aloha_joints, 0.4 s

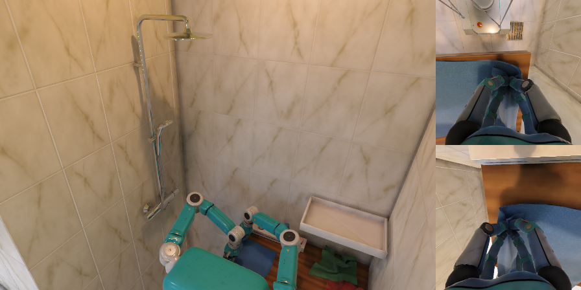R joints 104 18 -86 67 -72 71 22, 495 73 49, 0 20 -98, -70 -70 -14, 6, tips 0 -9 124, 11 0 124, 0 10 123, -11 0 124. L joints 105 36 -85 121 -79 85 -121, 317 76 48, 0 17 -99, -70 71 12, 4, tips 0 7 125, 7 0 123, 0 -10 123, -13 0 121. Torso joints 331. Base. Camera -615 -357 1357, 77 42 -49, 47 -88 0
[1.832, 0.621, -1.477, 2.105, -1.377, 1.483, -2.117, 0.03, 0.000, 0.007, 0.125, 0.007, 0.000, 0.123, 0.000, -0.010, 0.123, -0.013, 0.000, 0.121, 1.820, 0.307, -1.503, 1.170, -1.251, 1.234, 0.391, 0.05, 0.000, -0.009, 0.124, 0.011, 0.000, 0.124, 0.000, 0.010, 0.123, -0.011, 0.000, 0.124, 0.331, 0.000, 0.000, 0.000]

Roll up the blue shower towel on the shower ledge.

[1.900, 0.470, -1.540, 1.980, -1.297, 1.642, -2.102, 0.00, 0.000, -0.011, 0.114, -0.013, 0.000, 0.110, 0.000, 0.010, 0.110, 0.001, 0.000, 0.112, 1.708, 0.448, -1.425, 1.339, -1.260, 1.032, 0.374, 0.00, 0.000, 0.008, 0.114, -0.010, 0.000, 0.110, 0.000, -0.010, 0.110, 0.012, 0.000, 0.110, 0.331, 0.000, 0.000, 0.000]
